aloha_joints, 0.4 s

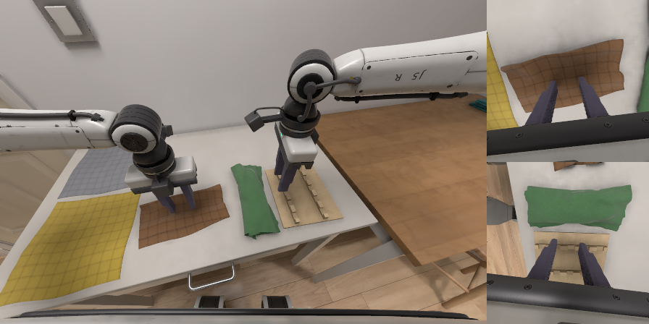R joints 112 30 -106 109 -74 80 -18, 406 -100 907, 0 -1 -100, 100 6 0, 43. L joints 98 47 -102 124 91 -82 -90, 360 171 844, -1 1 -100, 23 -97 -1, 43. Torso joints 294. Base. Head 0 48. Camera 149 0 1261, 67 0 -74, 0 -100 0
[1.713, 0.814, -1.787, 2.171, 1.594, -1.433, -1.568, 0.33, 1.949, 0.524, -1.856, 1.909, -1.293, 1.389, -0.315, 0.33, 0.294, 0.000, 0.000, 0.000, 0.002, 0.839]

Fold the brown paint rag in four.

[1.699, 0.823, -1.794, 2.172, 1.576, -1.421, -1.558, 0.33, 1.949, 0.522, -1.856, 1.908, -1.292, 1.390, -0.315, 0.33, 0.294, 0.000, 0.000, 0.000, 0.003, 0.839]
